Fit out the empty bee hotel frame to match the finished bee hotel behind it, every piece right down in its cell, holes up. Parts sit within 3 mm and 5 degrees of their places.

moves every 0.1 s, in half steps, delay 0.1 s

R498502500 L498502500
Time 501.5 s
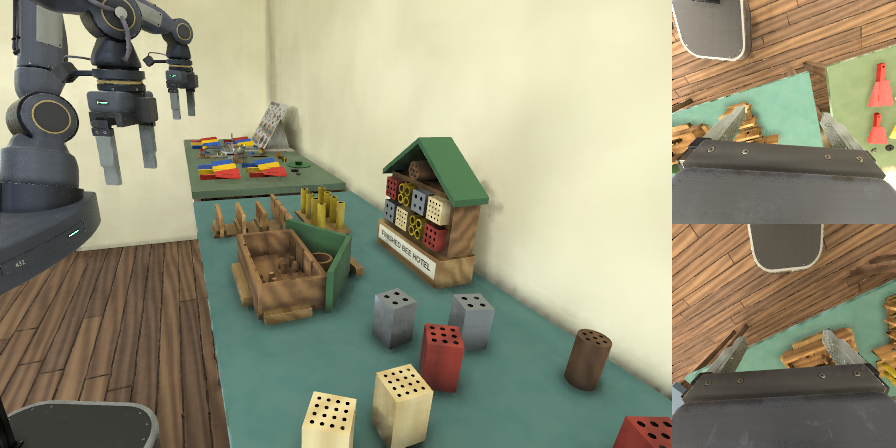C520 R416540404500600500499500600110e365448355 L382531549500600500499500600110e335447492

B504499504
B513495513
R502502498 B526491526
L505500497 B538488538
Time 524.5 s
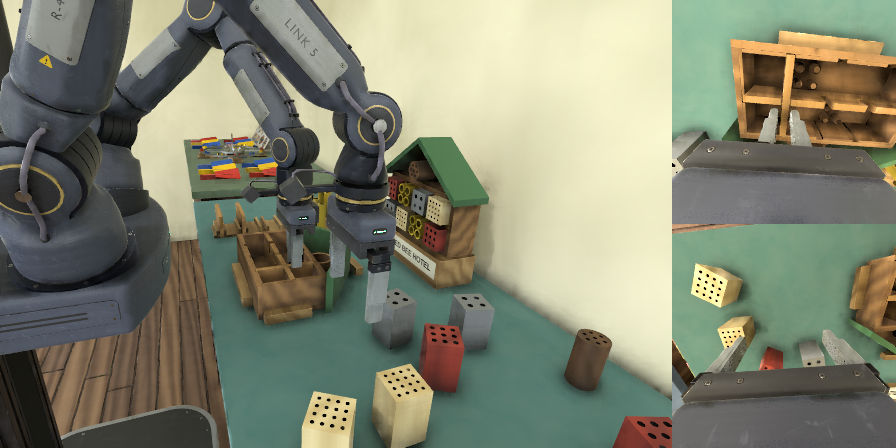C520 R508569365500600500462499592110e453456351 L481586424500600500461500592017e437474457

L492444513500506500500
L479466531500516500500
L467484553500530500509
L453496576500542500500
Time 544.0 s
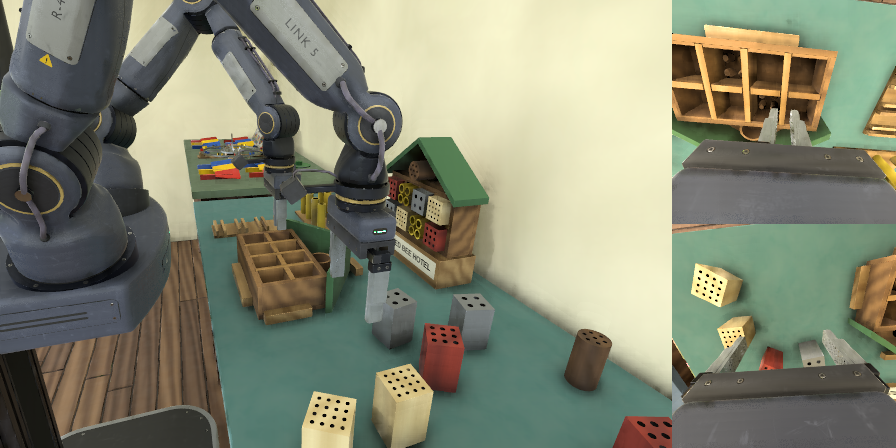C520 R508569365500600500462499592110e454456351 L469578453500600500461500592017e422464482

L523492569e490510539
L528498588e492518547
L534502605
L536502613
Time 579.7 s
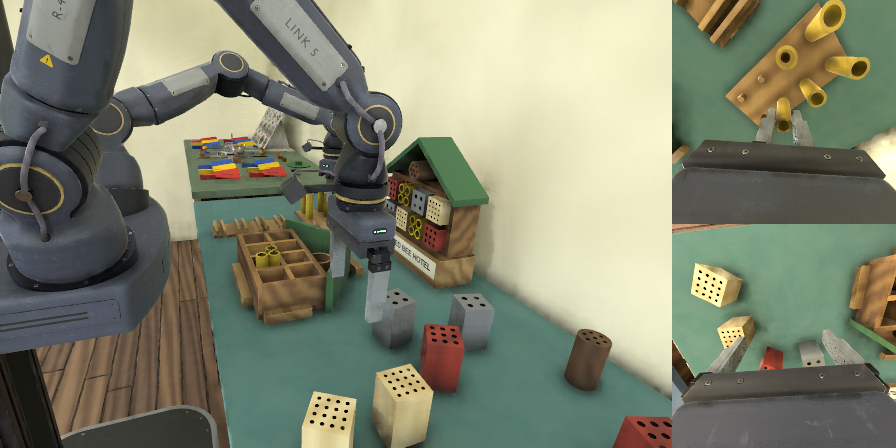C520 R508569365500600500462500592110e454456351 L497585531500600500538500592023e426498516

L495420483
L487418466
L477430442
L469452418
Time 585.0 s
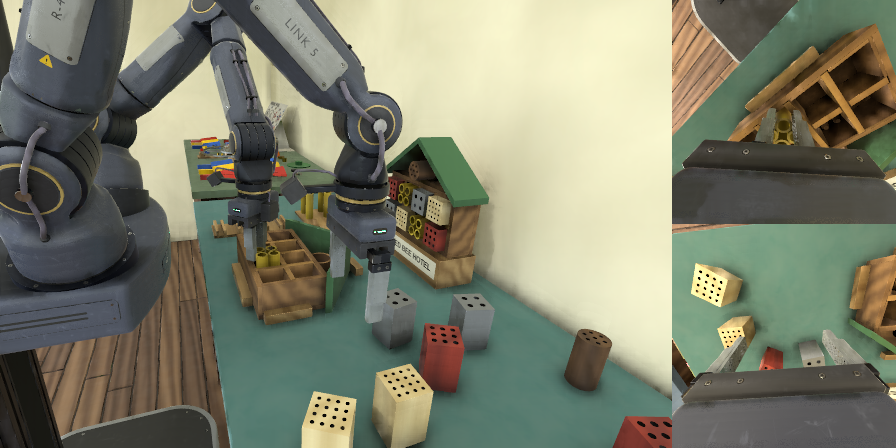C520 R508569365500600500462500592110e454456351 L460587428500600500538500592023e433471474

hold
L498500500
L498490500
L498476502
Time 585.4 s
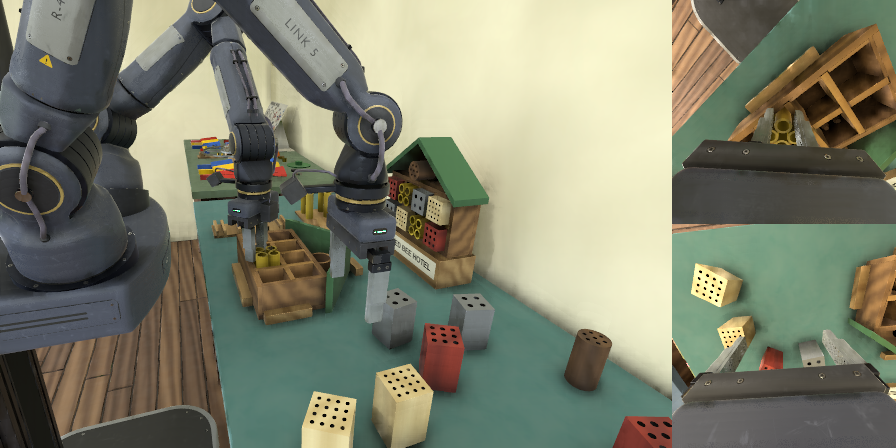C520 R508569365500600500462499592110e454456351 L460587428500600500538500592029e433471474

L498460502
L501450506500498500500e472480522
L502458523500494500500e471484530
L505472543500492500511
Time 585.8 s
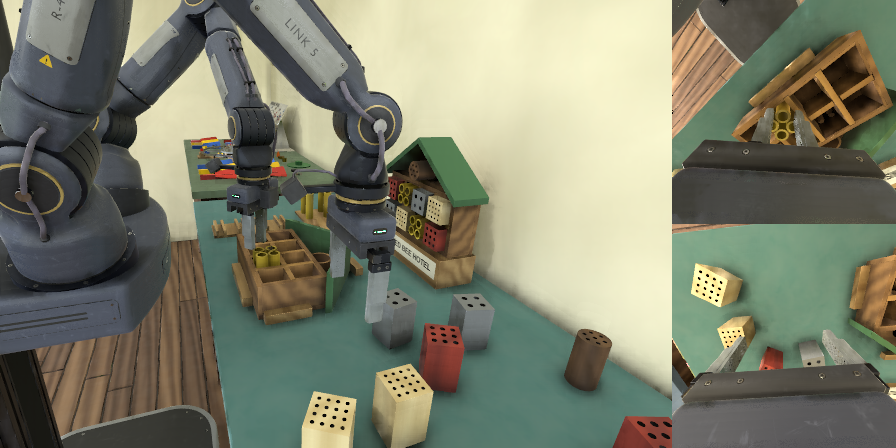C520 R508569365500600500462499592110e454456351 L460579429500600500538500593029e428467477

L509488568500486500500
L515498594500480500500
L518502614500476500500
L519502623500474500500
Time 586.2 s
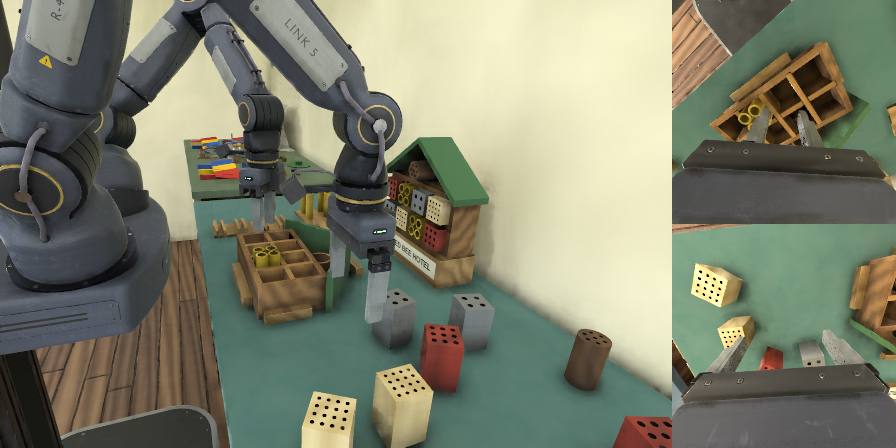C520 R508569365500600500462499592110e453456351 L463575444500600500528500596040e422465486

L520502629500474500500
L520502627500474500500
L520502627502474500500
L520502627502474500500e479516545
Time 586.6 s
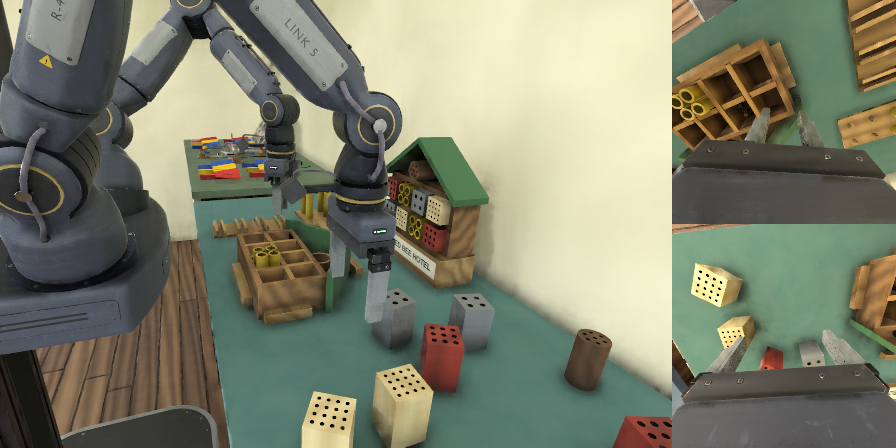C520 R508569365500600500462499592110e453456351 L468575471500600499508501600040e414466498

L520502627502474500500
L520502625500474498500
L520500629500472498500
L518500627502474500500
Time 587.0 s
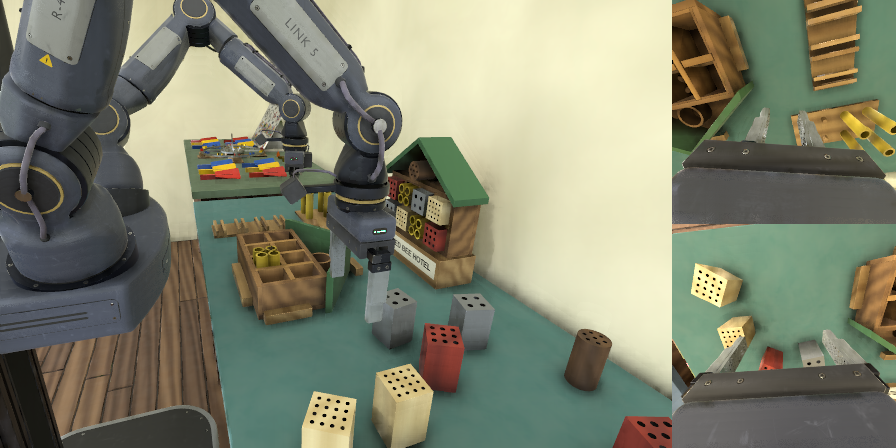C520 R508569365500600500462499592110e454456351 L473575499500600499488501599040e410470507

L519502621502476500500
L517502606500478500500
L512502587500480500500
L510502564502486498500
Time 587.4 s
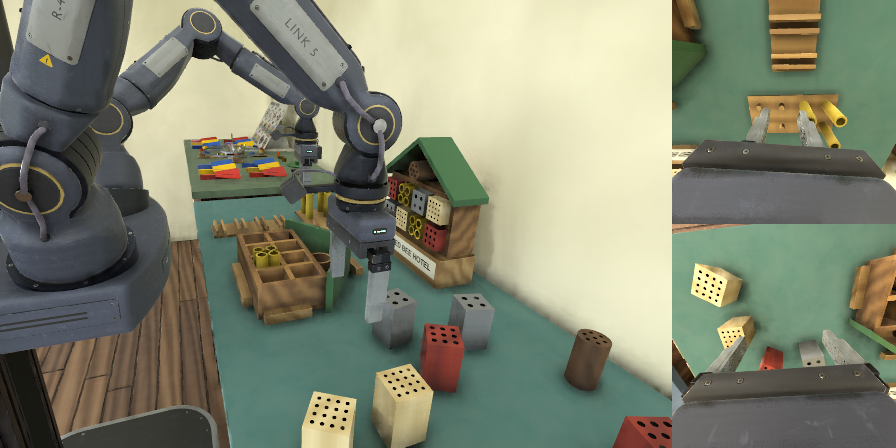C520 R508569365500600500462500592110e454456351 L477575526499600499470501595040e411477514

L505506541502492498500
L504510525502494500500
L502508512
L499504504
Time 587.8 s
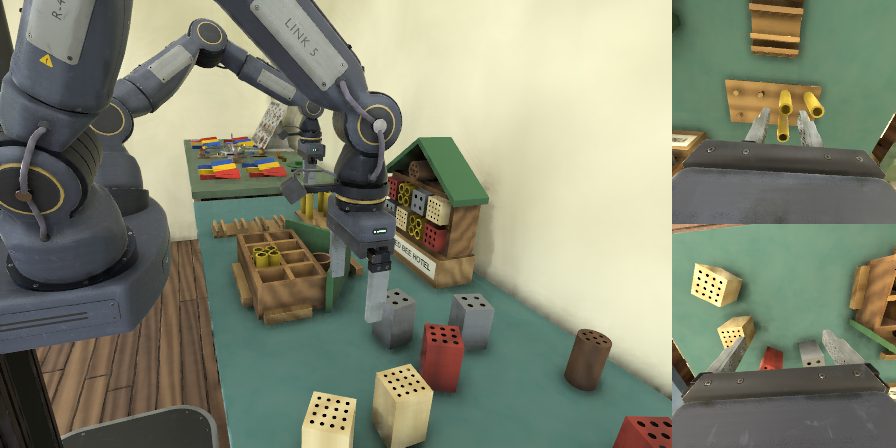C520 R508569365500600500462500592110e454456351 L479576536499600500462500592040e413482516

L498500502500500498500
hold
hold
hold
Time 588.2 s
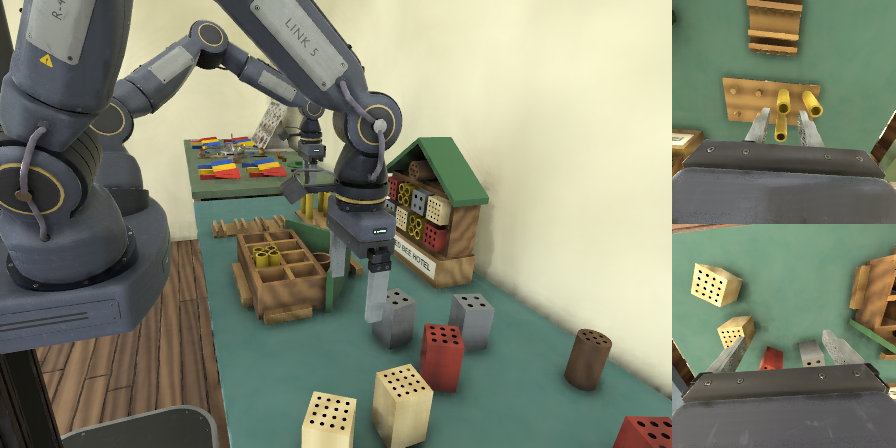C520 R508569365500600500462500592110e454456351 L479576537500600500462500592040e413482516

L498506500
L498514500
L500524500
L500534500e506520511
L500538500
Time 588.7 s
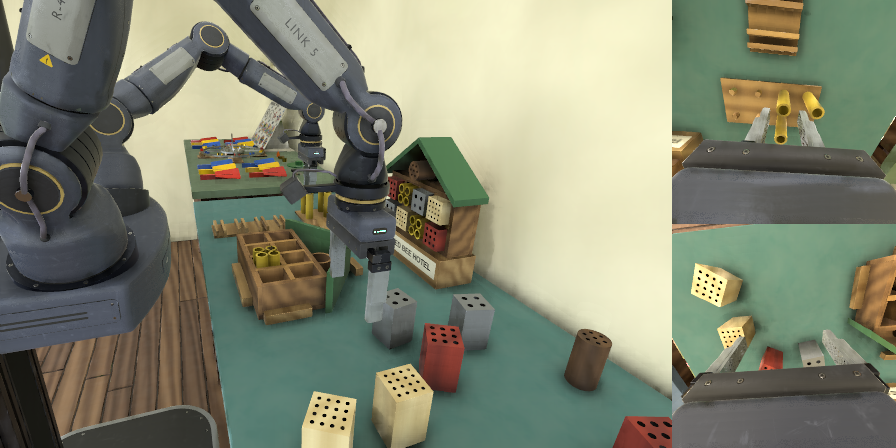C520 R508569365500600500462500592110e454456351 L479579537500600500462500592040e414483517

L500536498
L500526498
L498516500500502500476
L498508500
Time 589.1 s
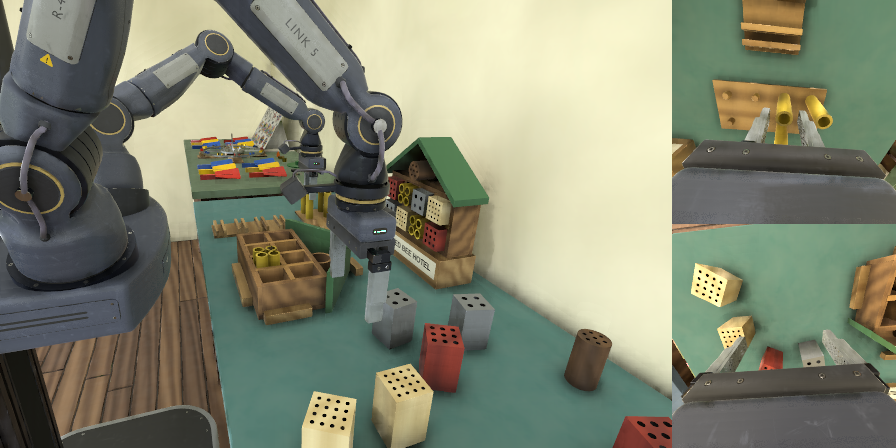C520 R508569365500600500462500592110e454456351 L480587537500600500462500592040e415487518

hold
hold
hold
hold
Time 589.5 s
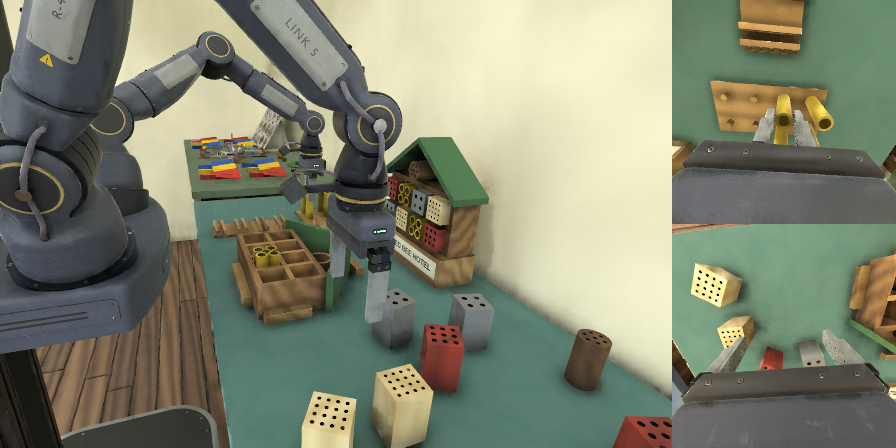C520 R508569365500600500462500592110e454456351 L480587537500600500462500593023e416488519

L498498498
L498490498
L498476500500500500490
L498452500
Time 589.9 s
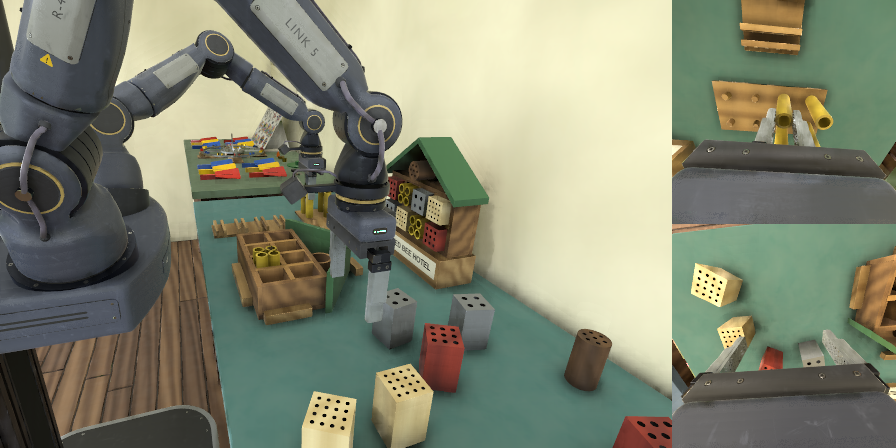C520 R508569365500600500462500592110e454456351 L480586537500600500462500593023e415487518

L499432496
L499422482
L498420465
L496430439
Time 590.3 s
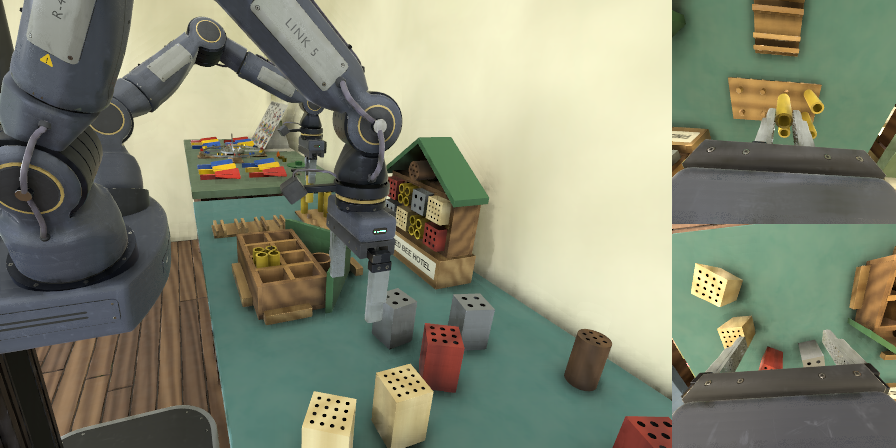C520 R508569365500600500462500592110e454456351 L480571535500600500462500593023e412480516

L494450414
L493472392
L493490377e493468466
L493498369e501474468
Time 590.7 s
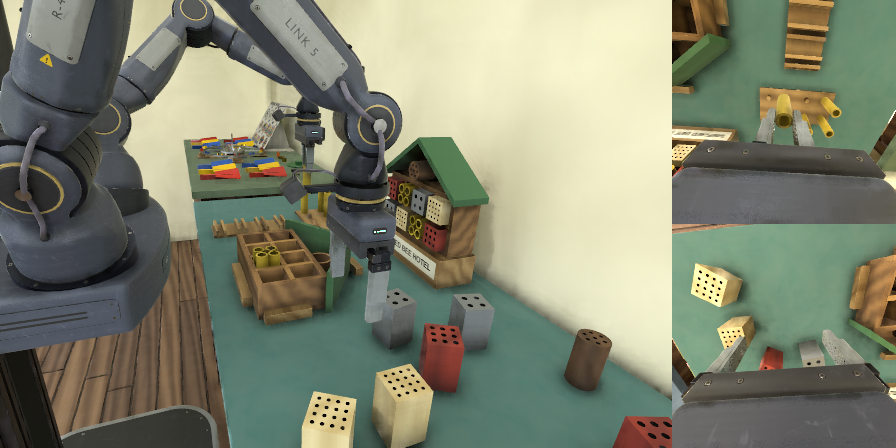C520 R508569365500600500462500592110e454456351 L479561514500600500462500593023e409470508

L494500373e508478465
L493500367e513480459
L493502369e517484460
L492502371
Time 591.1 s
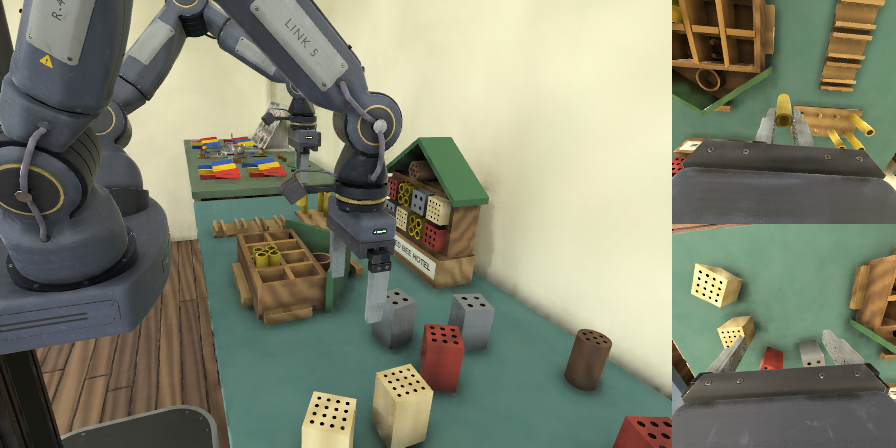C520 R508569365500600500462500592110e454456351 L477561486500600500462500593023e410465500

L494502375
L494500386
L495500406
L495508430
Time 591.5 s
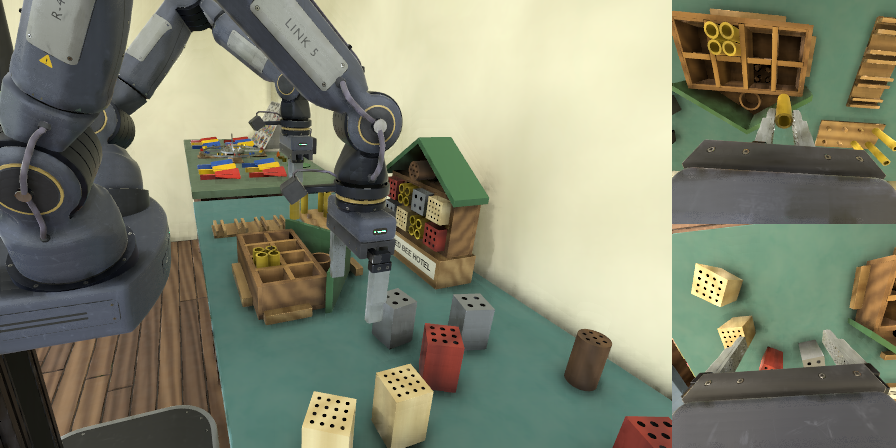C520 R508569365500600500462500592110e454456351 L476561460500600500462500593023e415462490

L496516451
L497528471
L499540484
L499538494
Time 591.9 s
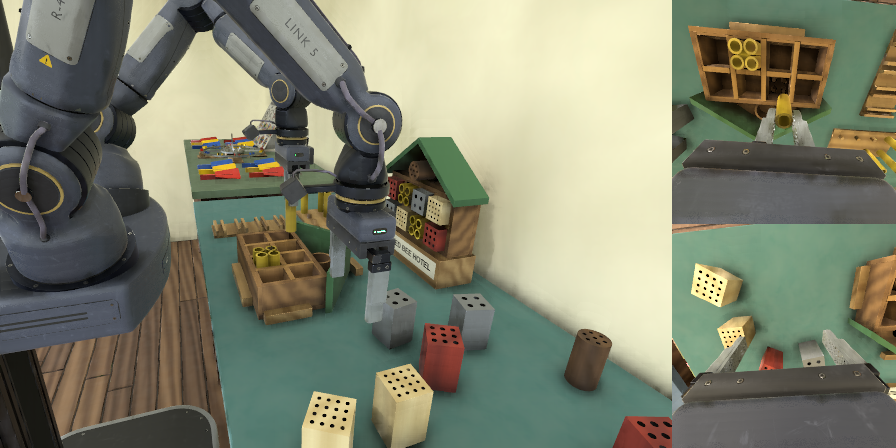C520 R508569365500600500462500592110e454456351 L476565450499600500462500593023e420463485

L498528500
hold
hold
L498502500
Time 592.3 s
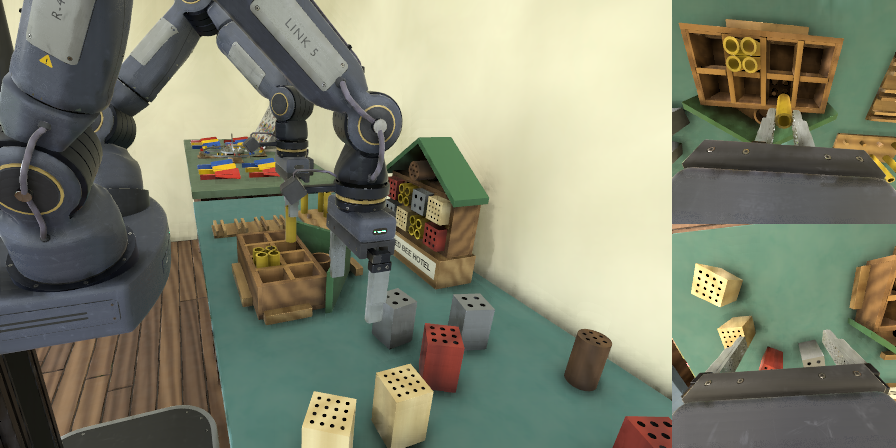C520 R508569365500600500462500592110e454456351 L476570450500600500462500593023e423465484

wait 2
L498500500
L498502502
L500504502500498500500
L500508502
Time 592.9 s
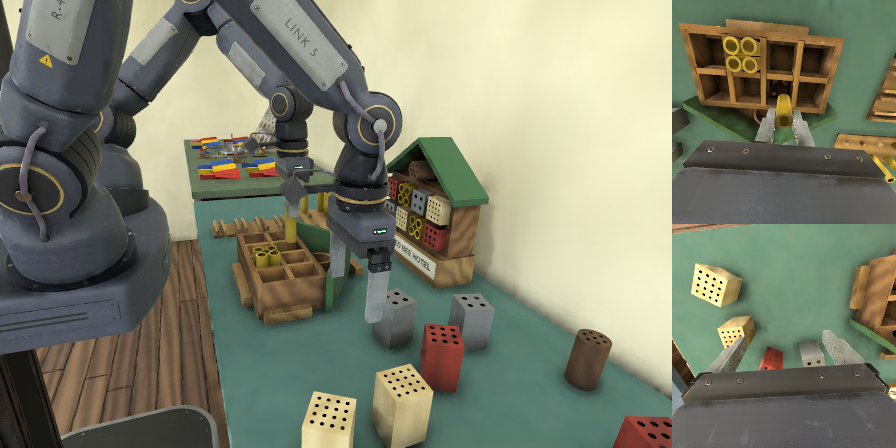C520 R508569365500600500462500592110e454456351 L476570450500600500462500593023e423465484

L500512502
L498512502
L498512500
L498512500
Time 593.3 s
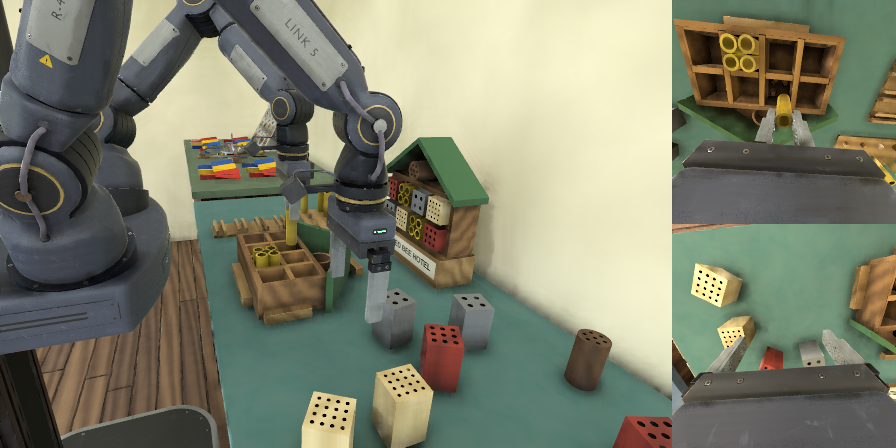C520 R508569365500600500462500592110e454456351 L476572450500600500462500592023e424466484

hold
hold
L498502500
L498510500
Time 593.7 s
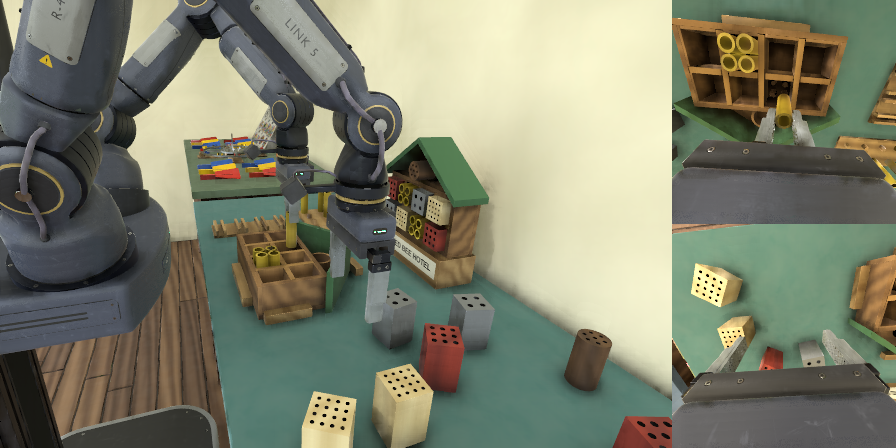C520 R508569365500600500462500592110e454456351 L476574450500600500462500592023e425466484

L498522500
L500538502e520520503
L500552502e526526502
L500550502e525522498
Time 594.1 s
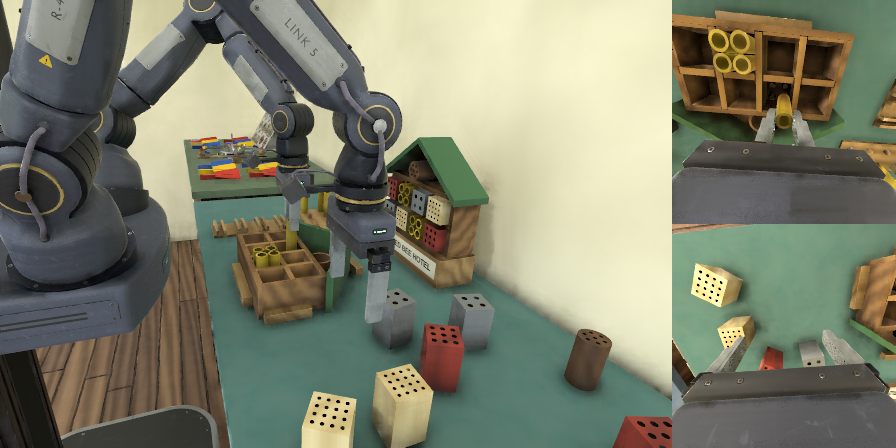C520 R508569365500600500462500592110e454456351 L476580450499600500462500592023e427469484

L498538502e519516497
L498522500500500498500e511510498
L498512500500500498514
L500504500500500500506
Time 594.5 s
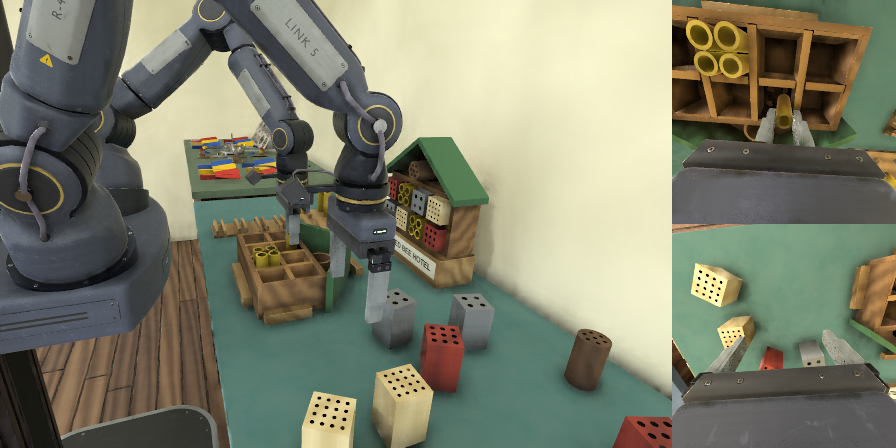C520 R508569365500600500462500592110e454456351 L476587451500600500462500592023e432473483

hold
L498502502
L498498502
L498490500
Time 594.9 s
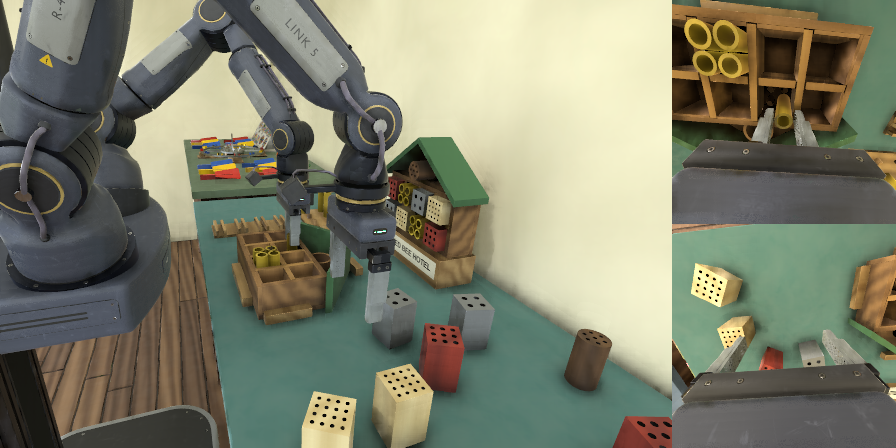C520 R508569365500600500462500592110e454456351 L476587451500600500462500592029e432473483

L498478500
L498460502
L499448504
L503458521
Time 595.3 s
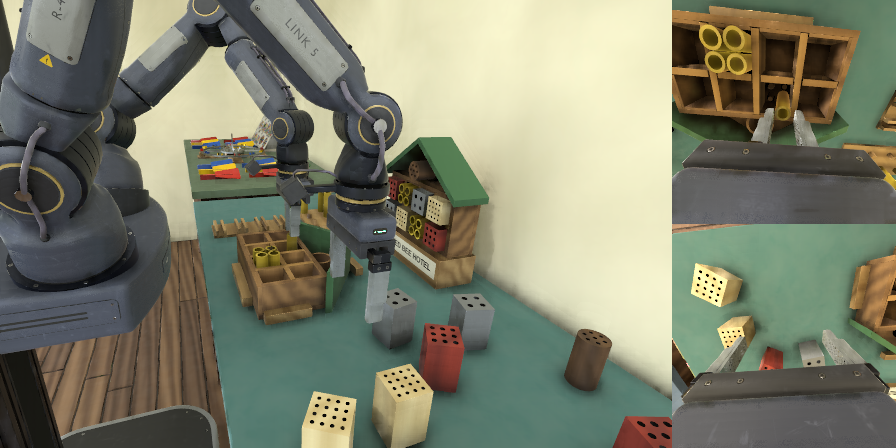C520 R508569365500600500462500592110e454456351 L476580451500600500462500592029e429470484

L505472541500500500511
L509488570
L515498594
L518502612
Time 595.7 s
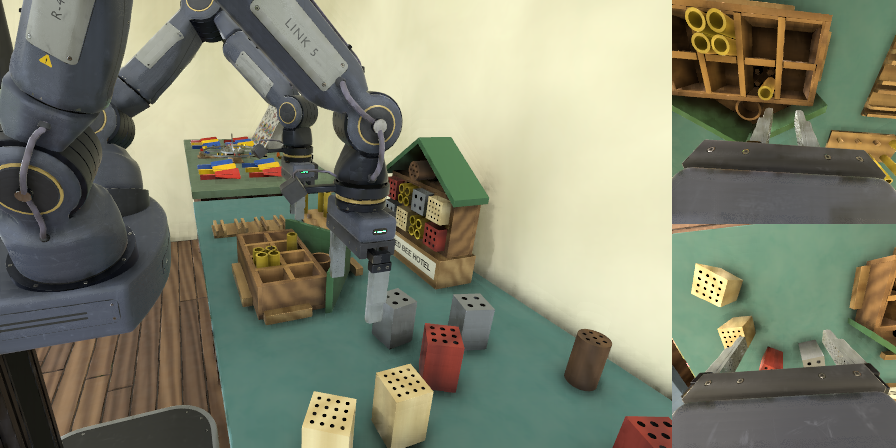C520 R508569365500600500462499592110e454456351 L478575463500600500462500592038e424468489

L519502621
L520502625
L520502625e486528550
L522500627e490532549
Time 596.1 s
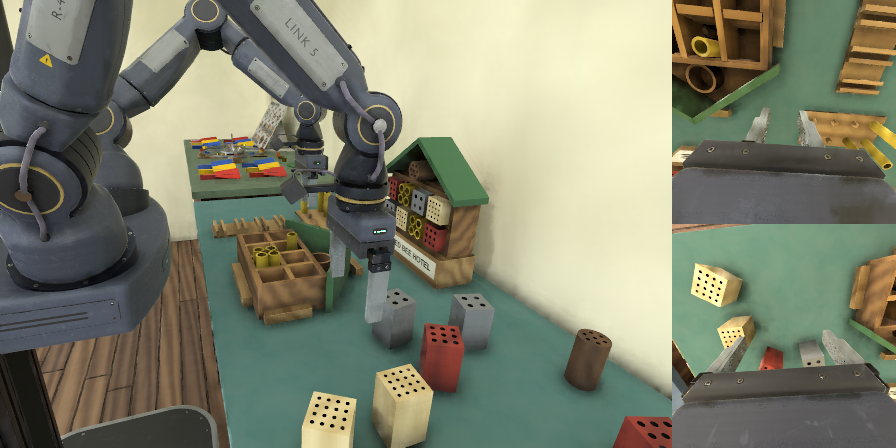C520 R508569365500600500462499592110e454456351 L483575489500600499462500592040e420472499

L520502627e495534544
L521502623e500538536
L521502623e505544533
L520500617e509546530
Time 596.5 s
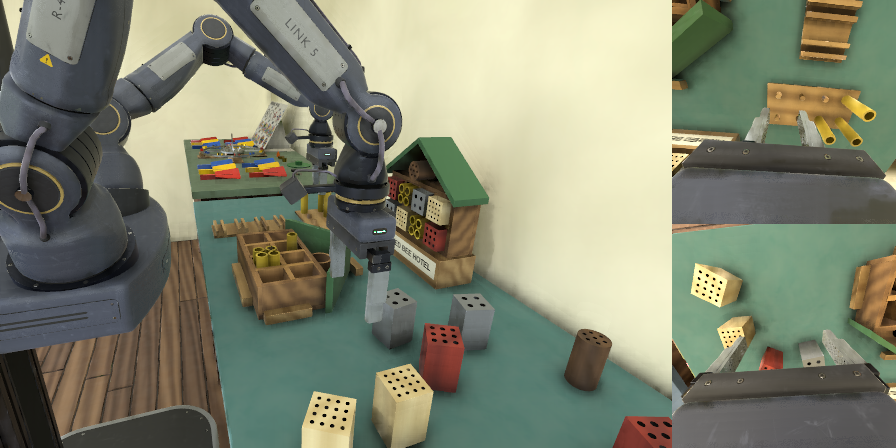C520 R508569365500600500462500592110e454456351 L488575517500600499462500592040e419480510

L517500606e512548526
L515502585
L510502566
L505506543
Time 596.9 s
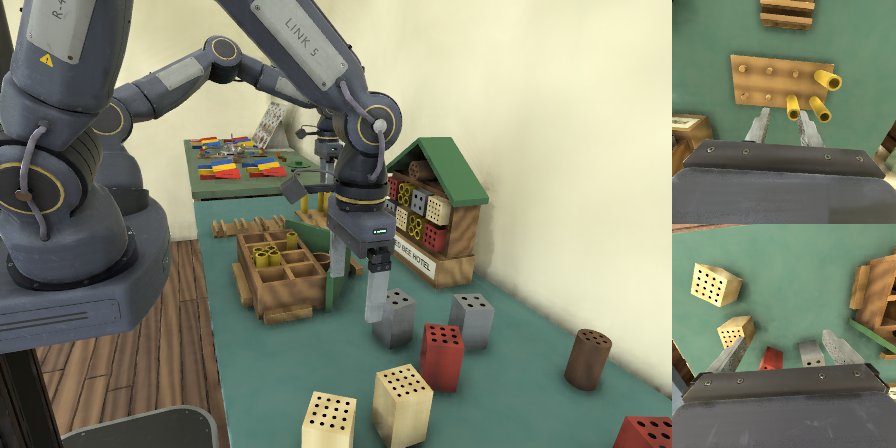C520 R508569365500600500462500592110e454456351 L492575539500600499462501592040e422490515

L504512525
L502510512
L499502506
L498500502
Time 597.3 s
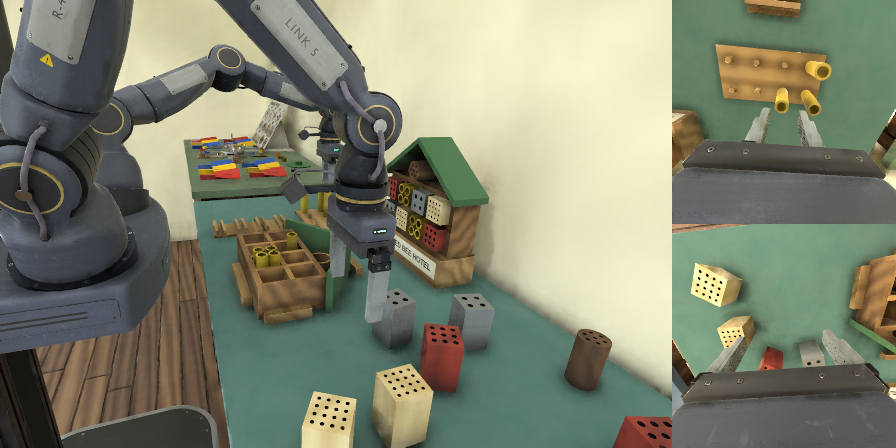C520 R508569365500600500462500592110e454456351 L493577544500600500462500592040e424495517

hold
hold
hold
L499510492
L500522488500500498500
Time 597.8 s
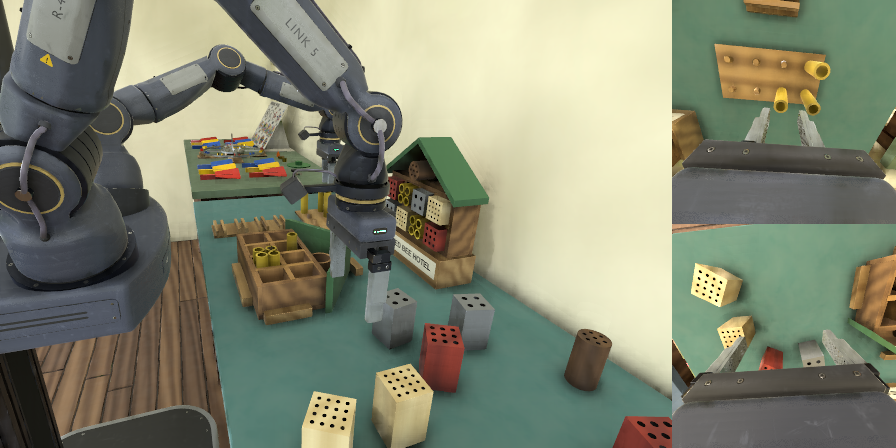C520 R508569365500600500462500592110e454456351 L493577544500600500462500592040e424495517

L499538492
L498546498
L498542498
L500526498500500500476
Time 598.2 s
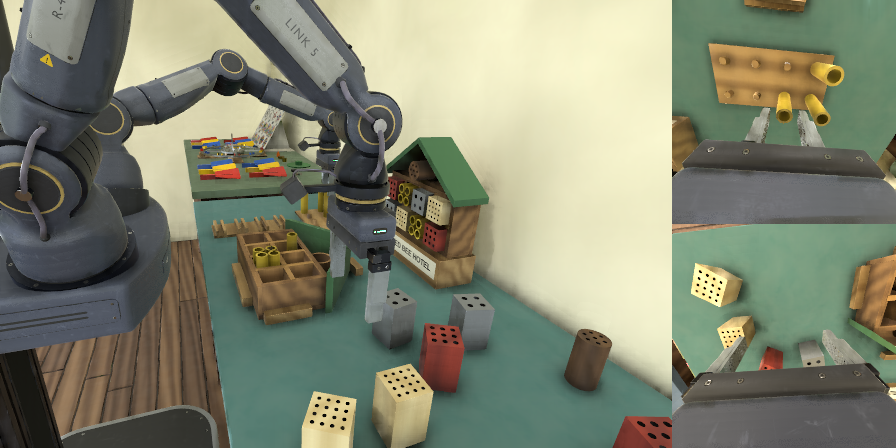C520 R508569365500600500462500592110e454456351 L494585543500600500462500592040e425498517

L498514500
hold
hold
hold
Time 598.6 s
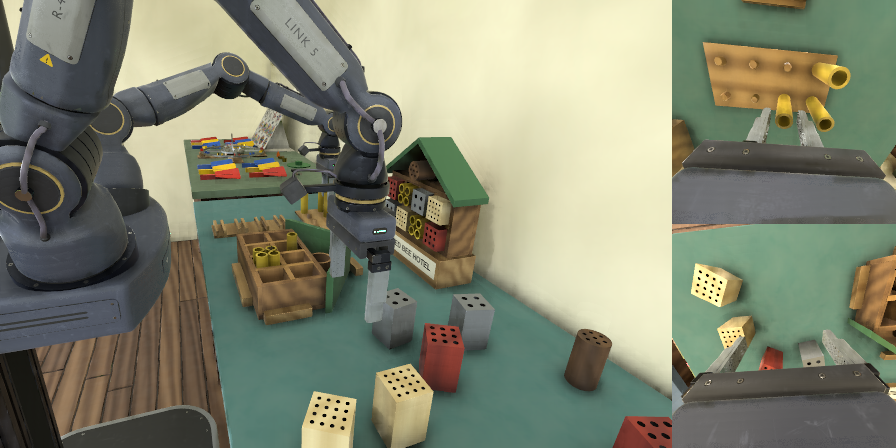C520 R508569365500600500462500592110e454456351 L494588543500600500462500592030e425500517

hold
hold
L498490498
L498474498500500500490
L498452498
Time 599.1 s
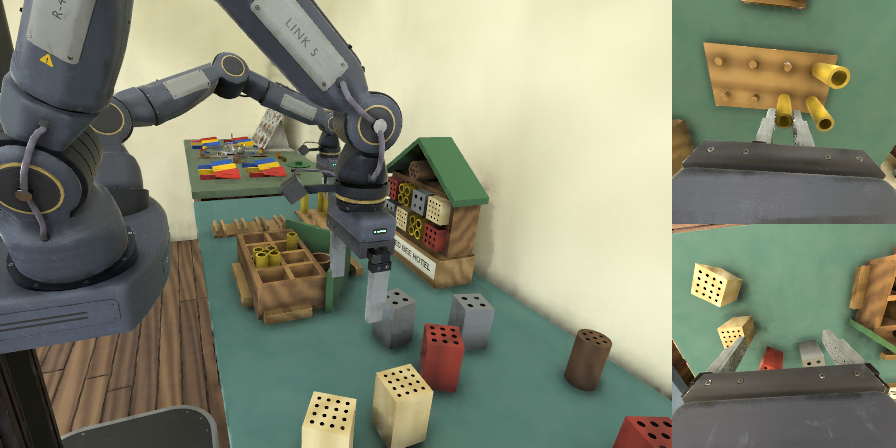C520 R508569365500600500462500592110e454456351 L494587543500600500462500592023e425499517

L498432498
L494420485
L492418464
L488432437
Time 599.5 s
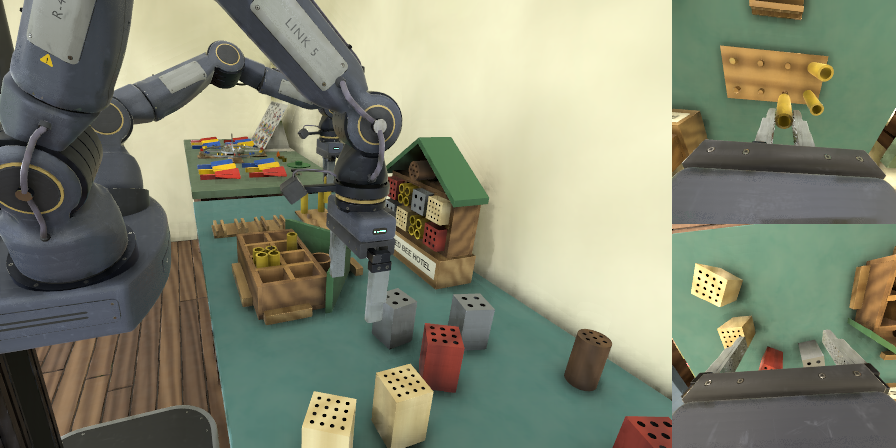C520 R508569365500600500462500592110e454456351 L493573541500600500462500592023e423491515

L482450414e469438477
L477472391e470442475
L475490378
L474498372
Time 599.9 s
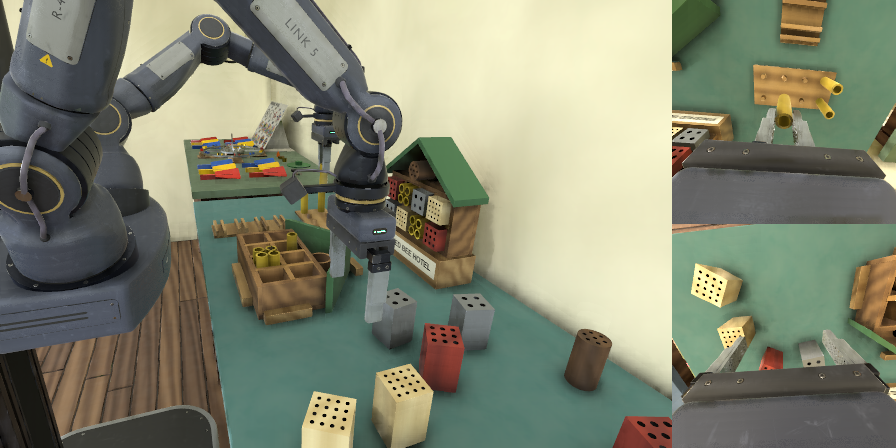C520 R508569365500600500462500592110e454456351 L490561523500600500462500592023e416478510

L472500372
L472500374
L472502370
L474502374
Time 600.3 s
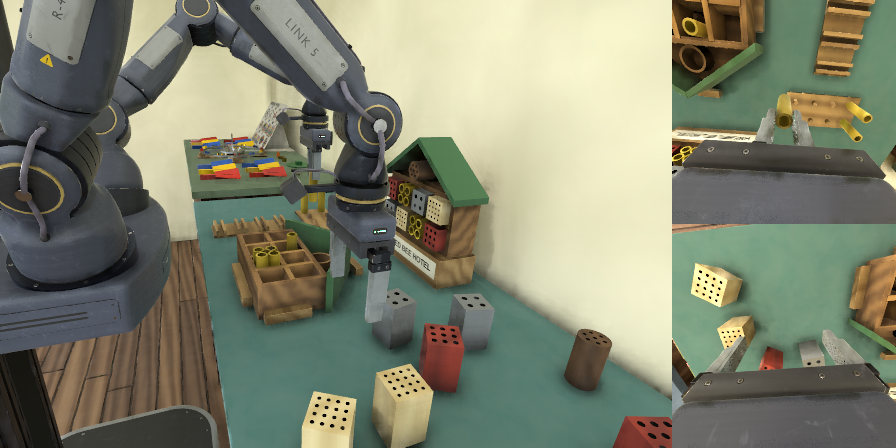C520 R508569365500600500462500592110e454456351 L484561495500600500462500592023e414468502

L474500374e506482462
L474500374e510486461
L474502374e517486456
L477502391e517490458
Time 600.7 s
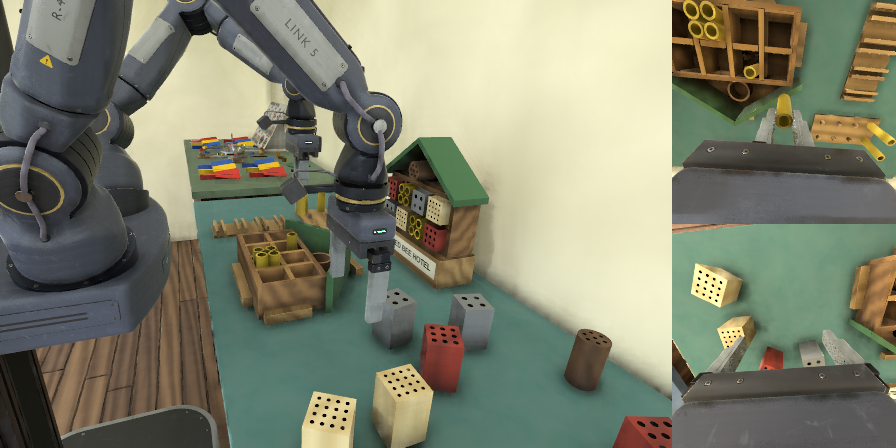C520 R508569365500600500462500592110e454456351 L478561467500600500462500592023e415464492

L480502410e516494464
L485506433e515498472
L490514452e516502478
L493530470e519510485
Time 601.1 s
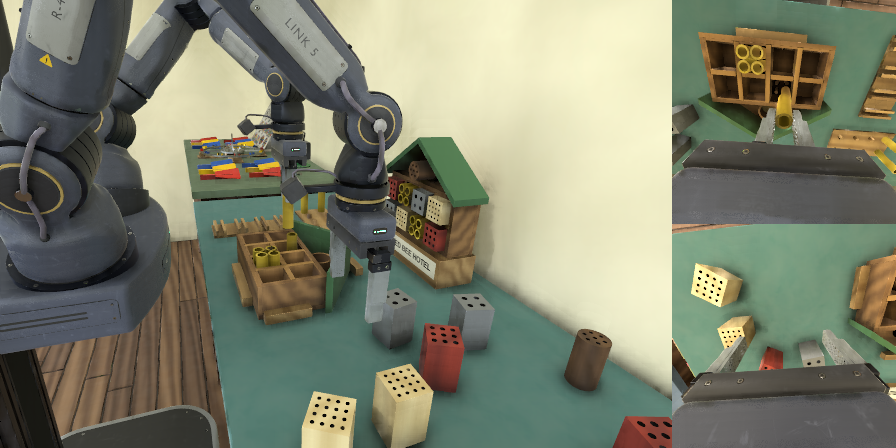C520 R508569365500600500462500592110e454456351 L474561447500600500462500592023e419462484

L494540485e522514491
L497538493
L500526498
L498514500
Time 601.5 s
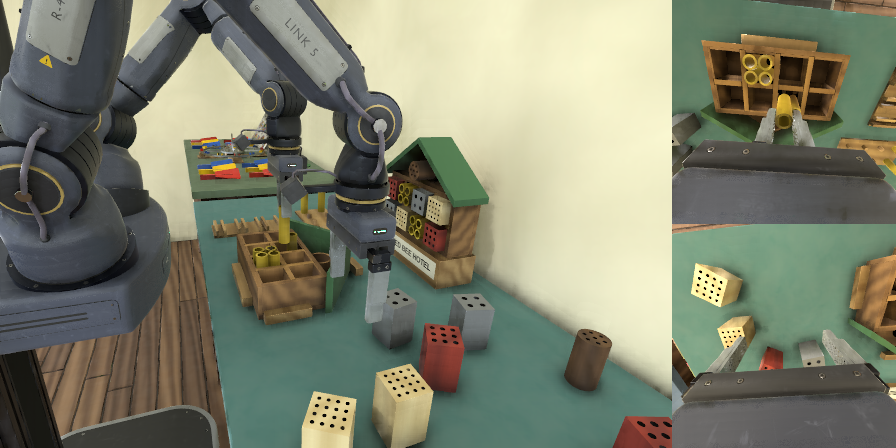C520 R508569365500600500462500592110e454456351 L473569442500600500462500592023e423464481

hold
hold
L498502500
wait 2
L498502502
L497506504
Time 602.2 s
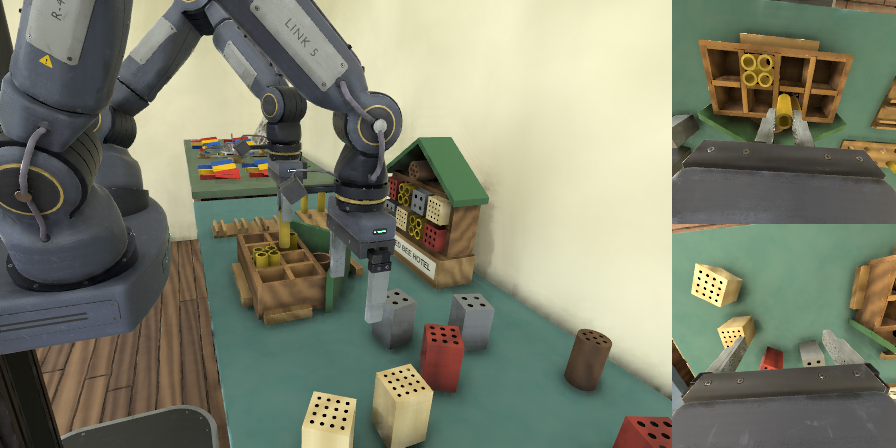C520 R508569365500600500462500592110e454456351 L473570442500600500462500592023e424465481

L497508504
L498510502
L498512500
L498514500
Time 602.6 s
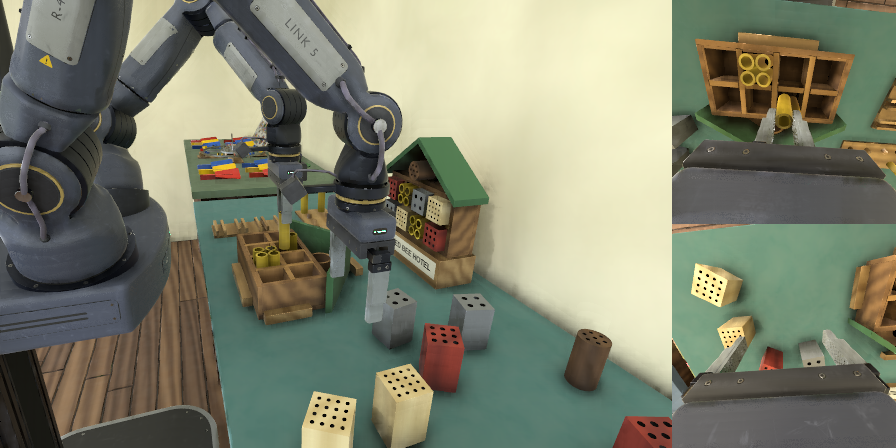C520 R508569365500600500462500592110e454456351 L473572443500600500462500592023e424465481

L498512500
hold
L498502500
hold
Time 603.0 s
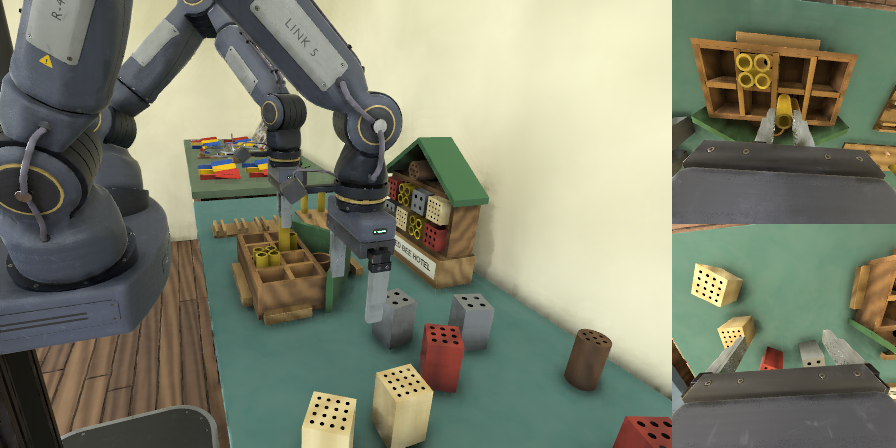C520 R508569365500600500462500592110e454456351 L473574443500600500462500592023e426466481

hold
L498510500
L498522500
L498540498
L498552498
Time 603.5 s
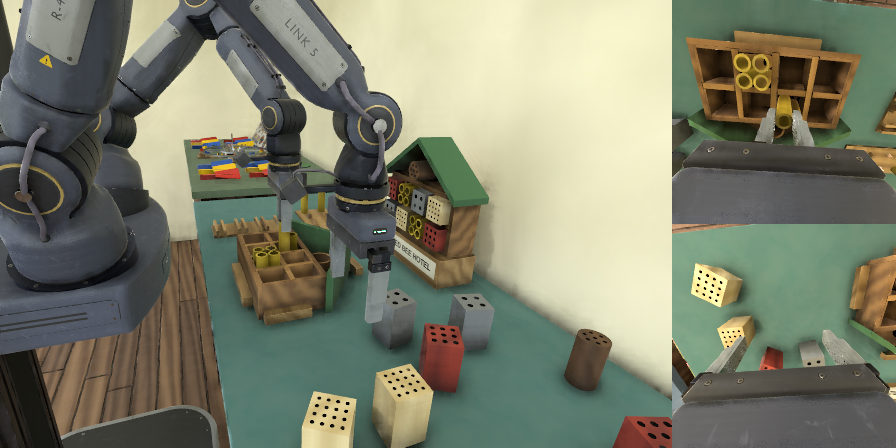C520 R508569365500600500462500592110e454456351 L473577443500600500462500592023e427467481

L496548497
L496536497
L498524500
L498512500500500498515
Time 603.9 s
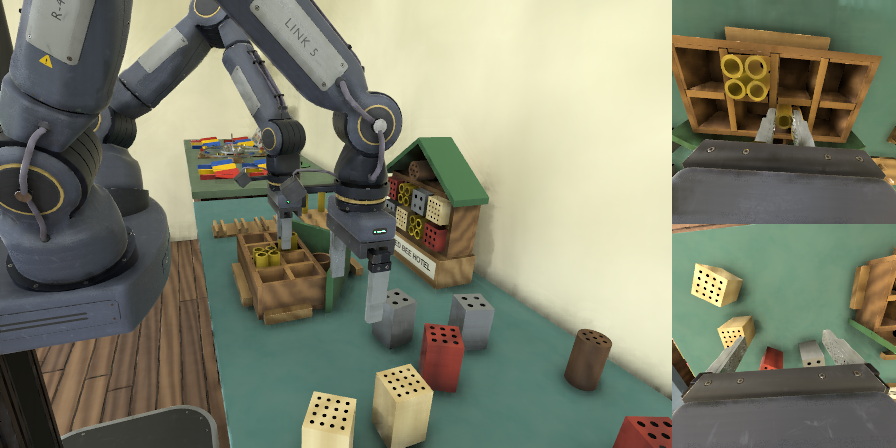C520 R508569365500600500462500592110e454456351 L473587442500600500462500592023e432471478

L498504500500500498506
L498502500500500500500
hold
hold
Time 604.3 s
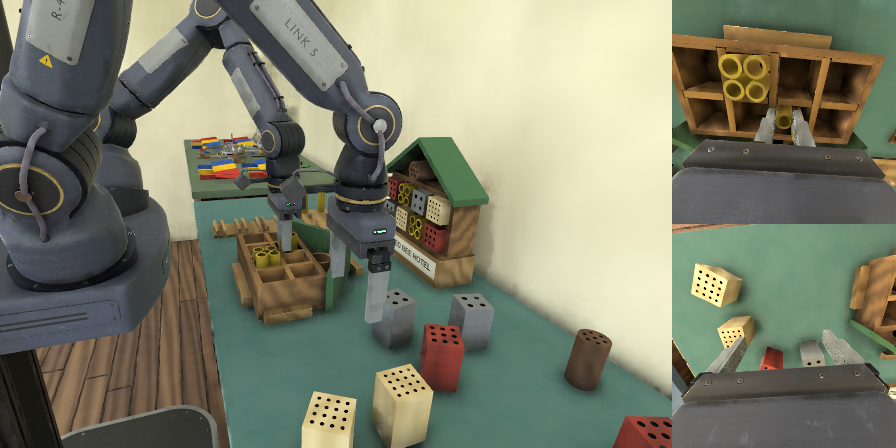C520 R508569365500600500462500592110e454456351 L473587442500600500462500592029e432472478

hold
hold
L498492500
L498478500
L498458502
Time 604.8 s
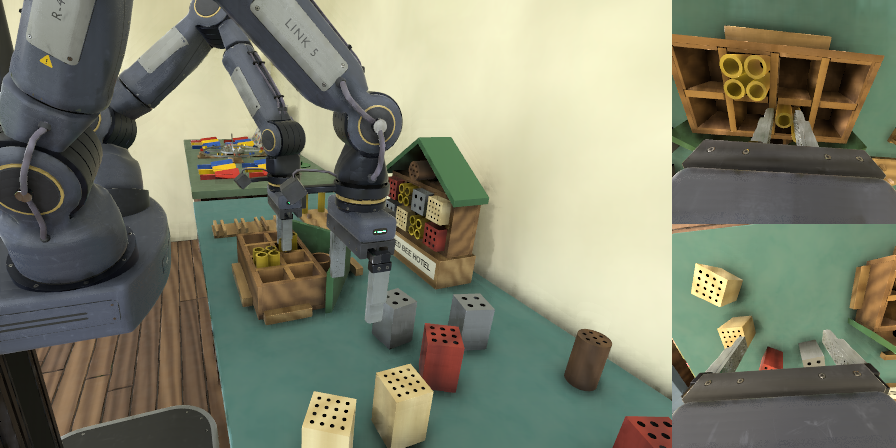C520 R508569365500600500462499592110e454456351 L473586442500600500462500592029e432472478

L497448506
L499458520500504500500
L500474540500510500511e476492535
L499488567500514500500e476500549
